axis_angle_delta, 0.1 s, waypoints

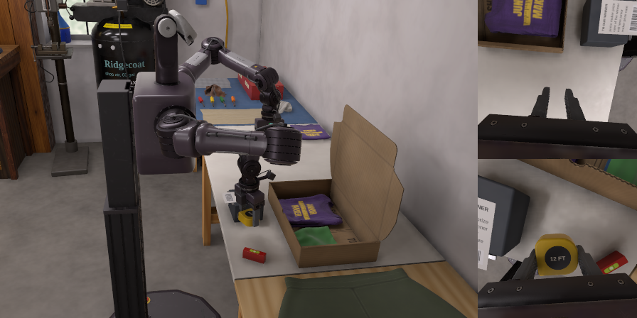R 319 -106 75, 6 3 -100, 44 -90 0, 62. L 453 213 192, 1 -14 -99, -100 0 -1, 26. Base. Camera 47 -1327 902, 16 89 -43, 99 -16 4

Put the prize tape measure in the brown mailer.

right position: 0.9 -0.2 2.0; rotation: -0.24 -0.03 0.97 1.7; gripper: 5.2
left position: 0.0 0.0 0.0; rotation: 0.01 -1.00 0.00 0.7
base: 0.0 -0.1 0.0
